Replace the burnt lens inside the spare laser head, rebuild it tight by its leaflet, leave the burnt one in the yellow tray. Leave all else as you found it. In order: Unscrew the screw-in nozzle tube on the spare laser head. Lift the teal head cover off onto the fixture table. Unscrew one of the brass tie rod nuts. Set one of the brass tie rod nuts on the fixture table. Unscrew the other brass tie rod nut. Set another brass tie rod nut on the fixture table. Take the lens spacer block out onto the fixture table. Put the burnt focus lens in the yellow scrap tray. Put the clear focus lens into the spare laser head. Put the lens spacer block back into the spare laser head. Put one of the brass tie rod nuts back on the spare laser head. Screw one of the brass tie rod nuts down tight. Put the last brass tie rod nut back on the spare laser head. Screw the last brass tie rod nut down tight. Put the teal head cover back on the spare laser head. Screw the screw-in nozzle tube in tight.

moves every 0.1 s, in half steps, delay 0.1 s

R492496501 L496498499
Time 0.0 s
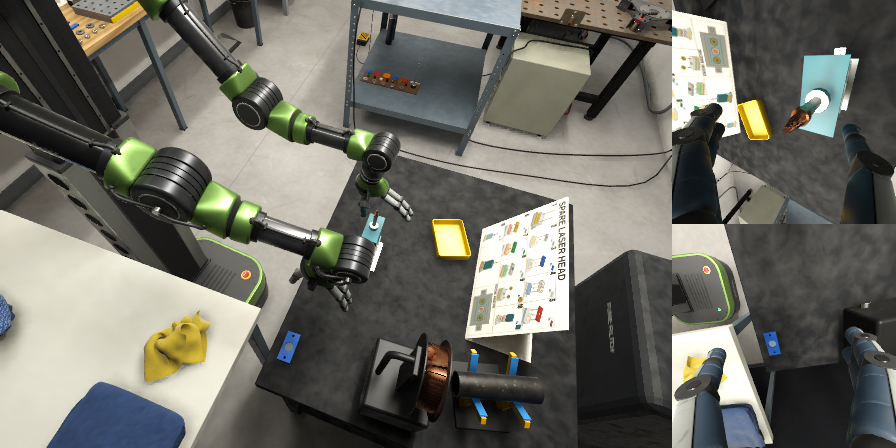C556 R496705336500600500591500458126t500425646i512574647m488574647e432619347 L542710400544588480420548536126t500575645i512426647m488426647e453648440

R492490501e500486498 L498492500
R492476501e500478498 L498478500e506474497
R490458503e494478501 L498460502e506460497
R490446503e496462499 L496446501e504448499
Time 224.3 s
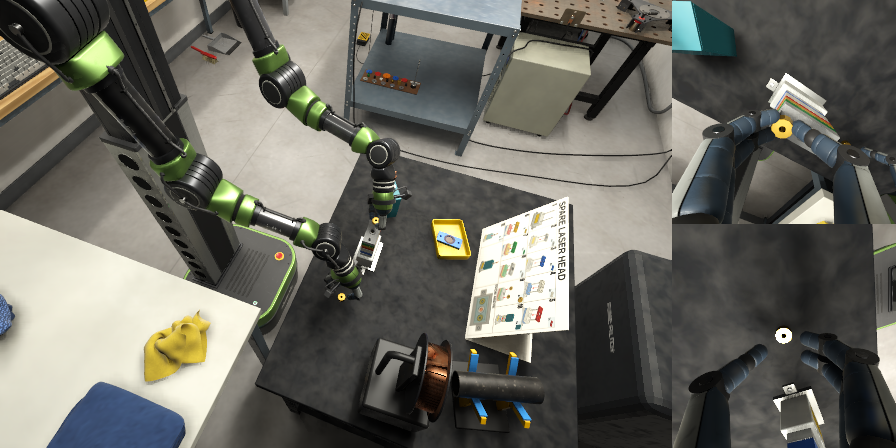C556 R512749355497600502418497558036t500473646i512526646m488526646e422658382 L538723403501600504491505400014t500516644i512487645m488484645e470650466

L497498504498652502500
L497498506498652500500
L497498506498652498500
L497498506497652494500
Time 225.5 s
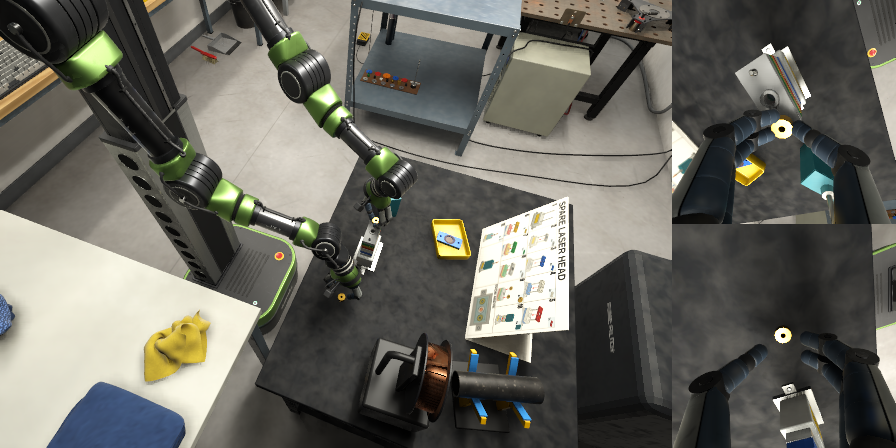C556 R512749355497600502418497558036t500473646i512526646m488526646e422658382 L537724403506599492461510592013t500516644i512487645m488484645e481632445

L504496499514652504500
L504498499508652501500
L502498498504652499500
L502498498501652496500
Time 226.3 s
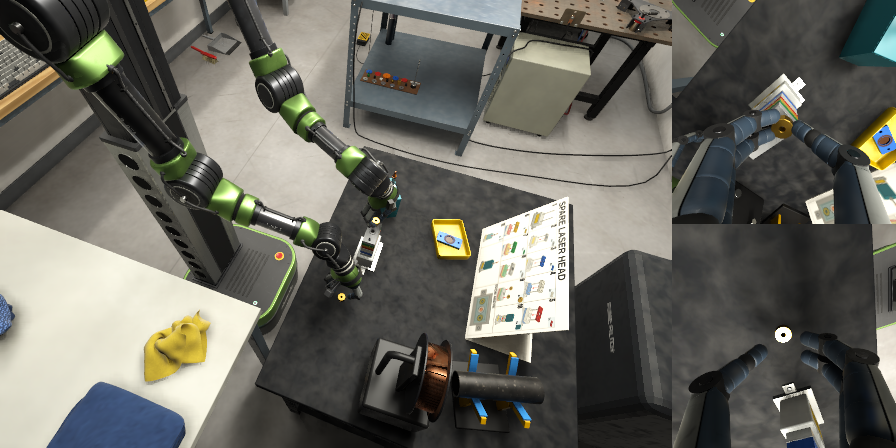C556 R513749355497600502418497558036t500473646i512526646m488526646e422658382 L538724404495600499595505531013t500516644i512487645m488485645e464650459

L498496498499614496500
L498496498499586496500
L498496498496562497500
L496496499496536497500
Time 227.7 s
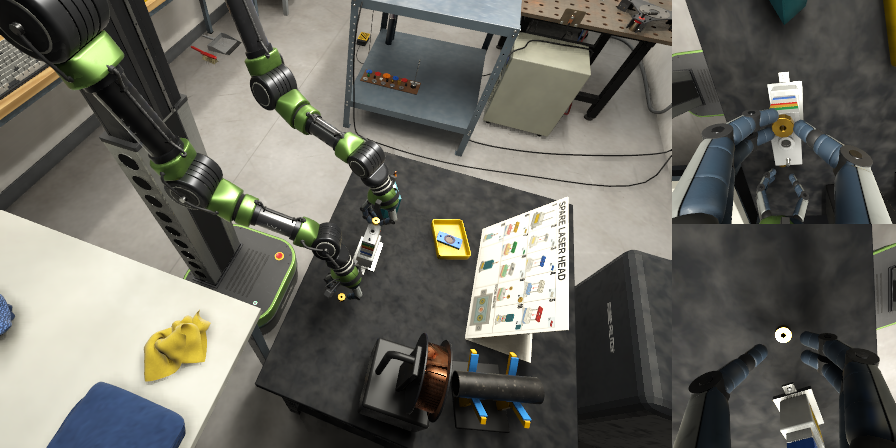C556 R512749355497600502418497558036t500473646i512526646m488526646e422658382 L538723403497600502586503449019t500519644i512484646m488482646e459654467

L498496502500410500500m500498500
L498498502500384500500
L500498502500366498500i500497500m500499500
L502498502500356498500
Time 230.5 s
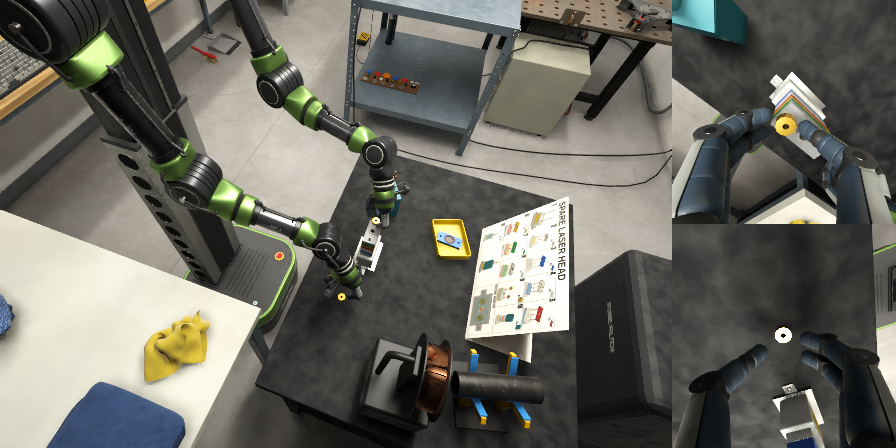C556 R512749355497600502418497558036t500473646i512526646m488526646e422658382 L538723403497600504545504411030t500524645i512477647m488477647e462654469

L500500498498458498500
hold
hold
L498498502500498498500
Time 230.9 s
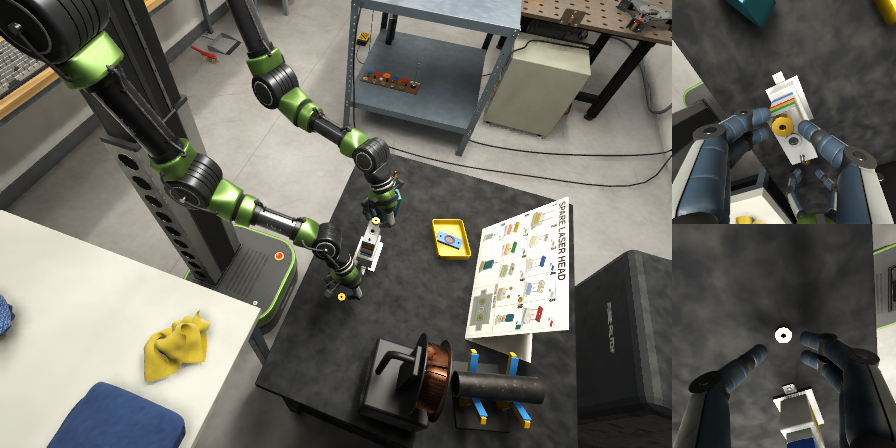C556 R513749355497600502418497558036t500473646i512526646m488526646e422658382 L538723403498600502565503424030t500524645i512477647m488477647e461654469

hold
hold
hold
Lt500496500i500505500m500505500
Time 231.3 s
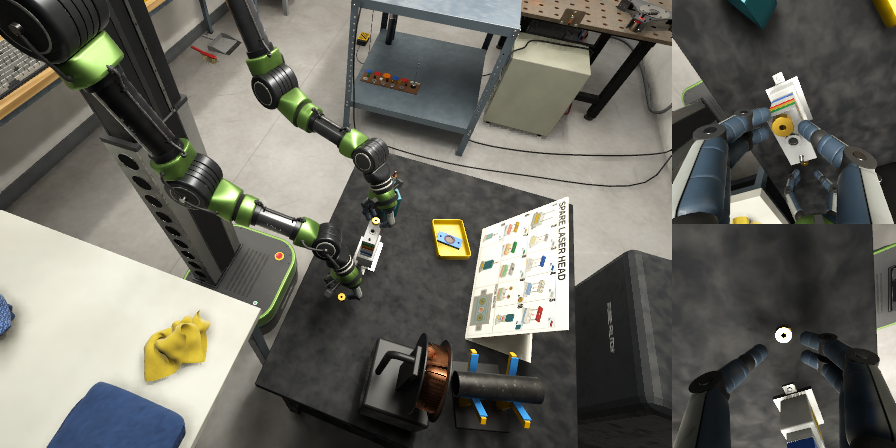C556 R513749355497600502418497558036t500473646i512526646m488526646e422658382 L538723403498600502566503425030t500524645i512477647m488477647e460654469

hold
Lt500496500i500505500m500505500
Lt500496500i500504500m500504500
Lt500493498i500506498m500505498
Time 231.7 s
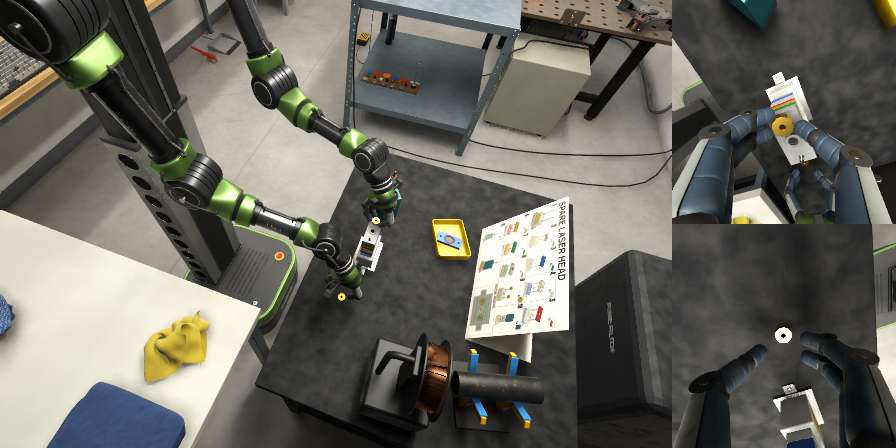C556 R513749355497600502418497558036t500473646i512526646m488526646e422658382 L538723403498600502566503425021t500520645i512482647m488482647e460654469

Lt500481492i500515494m500515494
Lt500474487i500521491m500521491
Lt500476488i500519492m500519492
L498498502500510500500t500477489
L496500501500534500500t500478490i500518493
L495502503500566502500m500518493
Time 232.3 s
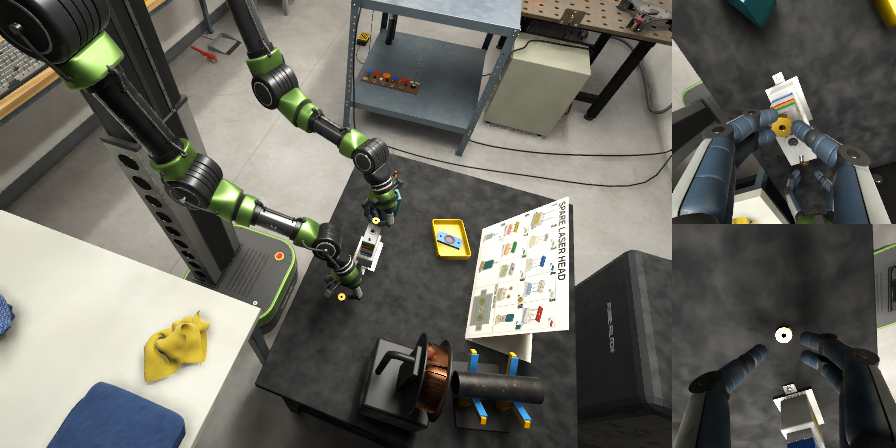C556 R513749355497600502418497558036t500473646i512526646m488526646e422658382 L538723403498600502565503424014t500516644i512486646m488484646e460654469

L495502503500598502500t500479490i500517493
L495502503500622502500m500517493
L495502503498638500500
L495502503498646502500t500480491i500516494m500516494
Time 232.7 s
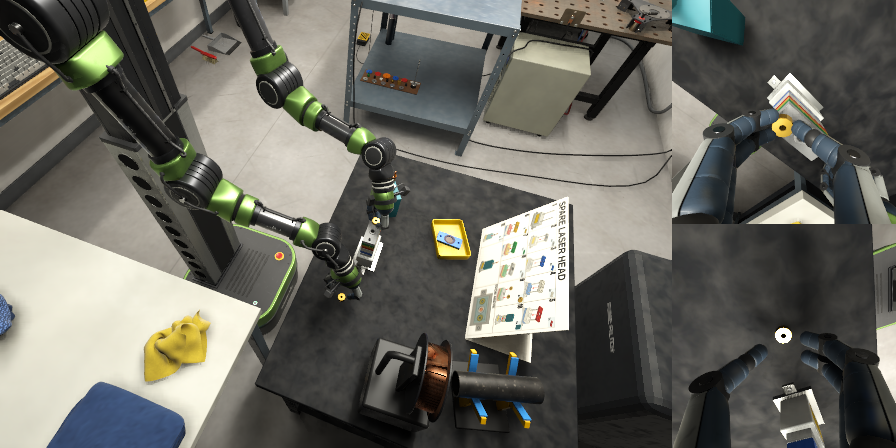C556 R512749355497600502418497558036t500473646i512526646m488526646e422658382 L538723403500600504512504401014t500517644i512486646m488485645e467651467

L495502503498650502500
L497500504500652502500i500515494
L497500506498652500500
L497500506498652498500m500515494
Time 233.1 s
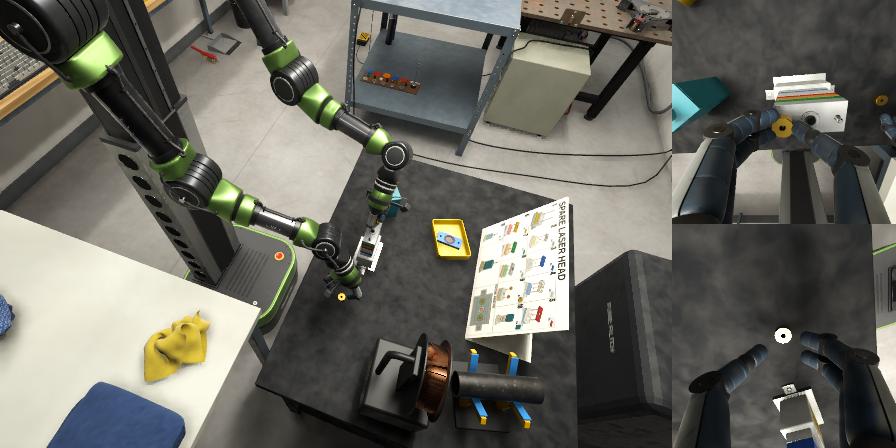C556 R512749355497600502418497558036t500473646i512526646m488526646e422658382 L538723403503600503440504420014t500517644i512486646m488485646e477644462

L497500506499652494500
L497500508499652490500
L497500508500652488500
L499500506504650488500
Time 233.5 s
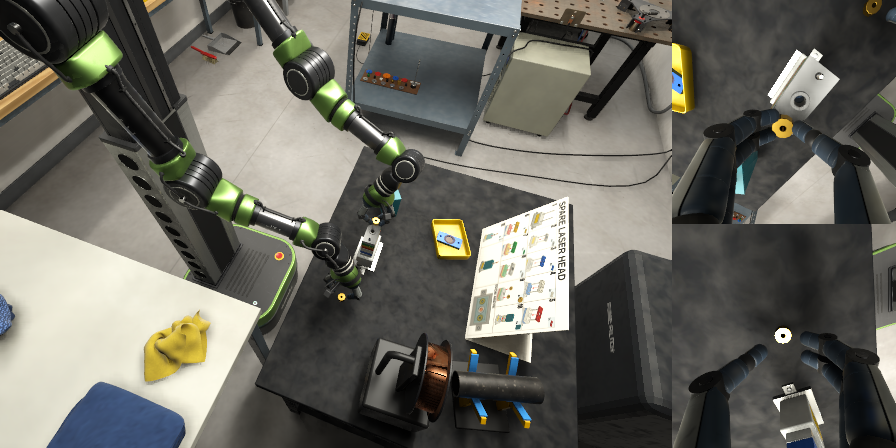C556 R512749355497600502418497558036t500473646i512526646m488526646e422658382 L537723403508600496401508506014t500517644i512486646m488485646e486632451

L499500506508650489500
L499500504509652491500
L502500502513652496500
L502500502514652498500
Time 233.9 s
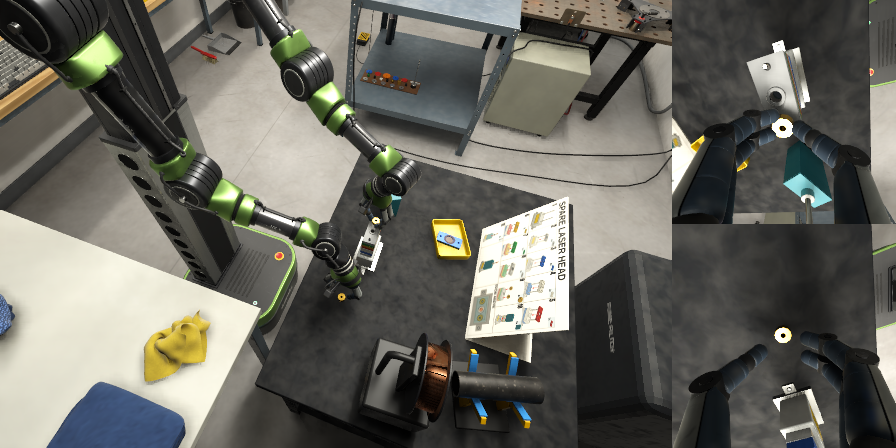C556 R512749355497600502418497558036t500473646i512526646m488526646e422658382 L537724403508599491433512574014t500517644i512486646m488485646e484631447

L502500500516652502500
L502500500514652502500
L502500500510652501500
L500500500504652499500
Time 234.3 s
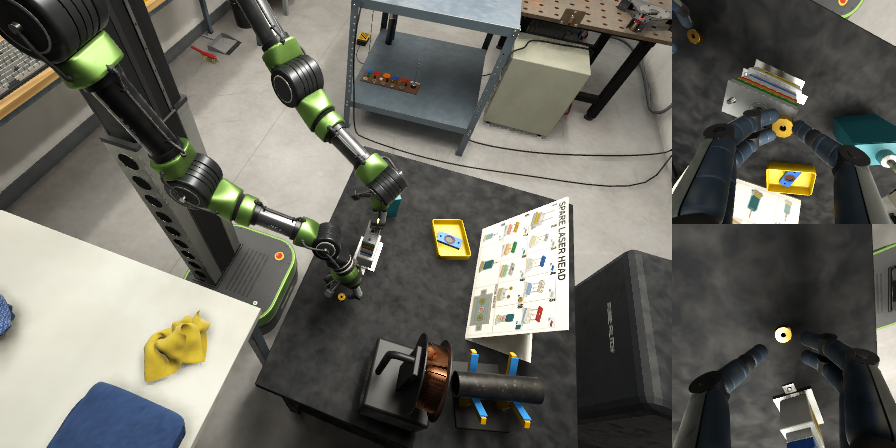C556 R513749355497600502418497558036t500473646i512526646m488526646e422658382 L537724403499600495525505597014t500517644i512486646m488485646e475638448

L500500500501652496500
L500500500501652496500
L498500500499652496500
L498500500499648496500
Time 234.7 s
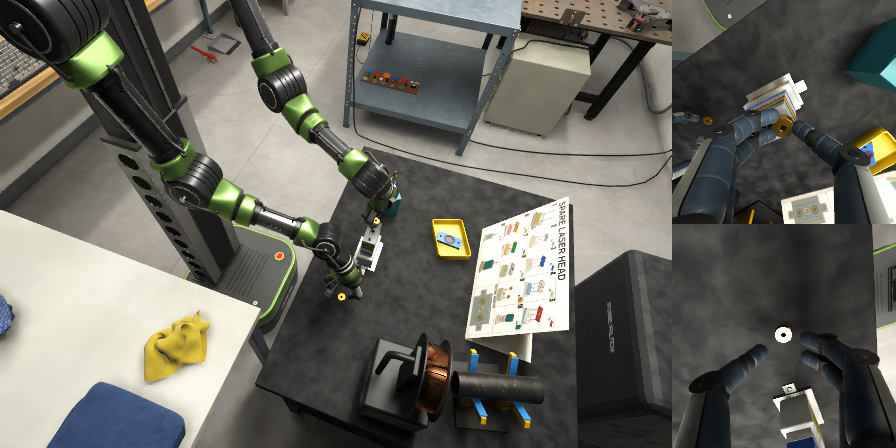C556 R513749355497600502418497558036t500473646i512526646m488526646e422658382 L538723403496600498586505552014t500517644i512486646m488485646e466648456

L498500500499634496500
L498500500499614496500
L498498500499588496500
L498498500496564497500
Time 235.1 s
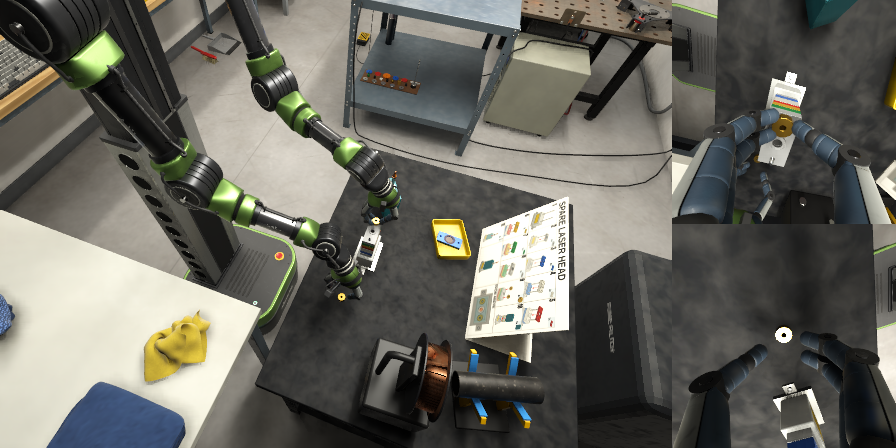C556 R513749355497600502418497558036t500473646i512526646m488526646e422658382 L538724403496600502595504468014t500517644i512486646m488485646e460654466

L498500500496536497500
hold
hold
L498498500500502500500
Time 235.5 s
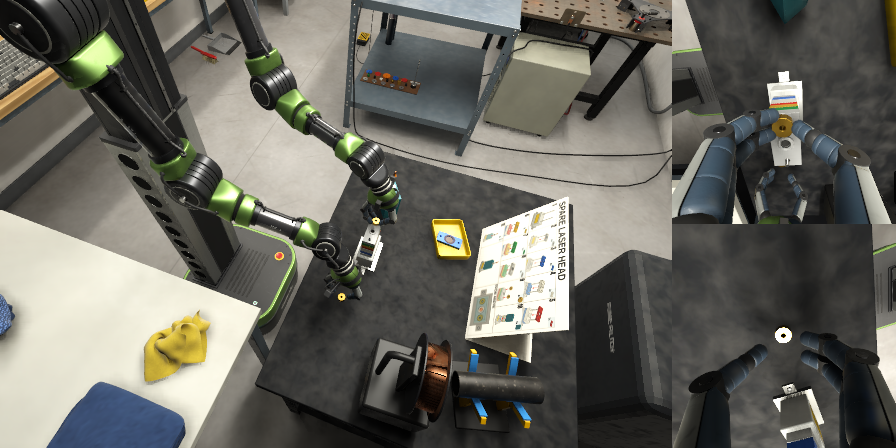C556 R512749355497600502418497558036t500473646i512526646m488526646e422658382 L538724403498600501586503449014t500517644i512486646m488485646e459654468

hold
hold
Lt500481492
L496498501t500491497i500507498m500507498
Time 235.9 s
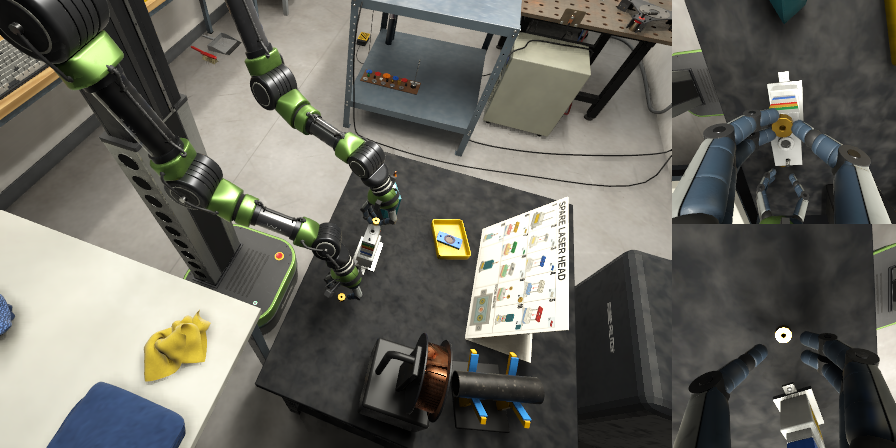C556 R513749355497600502418497558036t500473646i512526646m488526646e422658382 L538723403497600501585503448014t500517644i512486646m488485646e460654468

L496496501t500501500i500500501m500500501
L496494501t500501500i500498500m500498500
L498494502500496500500t500502500i500497500m500497500
L498494502500472500500t500502499i500496499m500496499
